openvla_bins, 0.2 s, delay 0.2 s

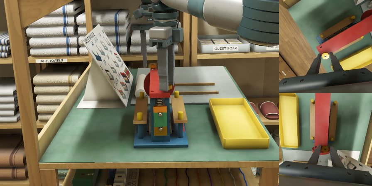R 44 -102 1333, 4 95 31, -99 0 13, 39. L 77 -26 1094, 4 95 31, 40 -30 87, 38. Base. Camera 504, -4 -95 -31

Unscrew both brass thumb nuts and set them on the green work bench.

128 128 128 131 207 154 77 128 128 128 131 207 153 75 128 128 128
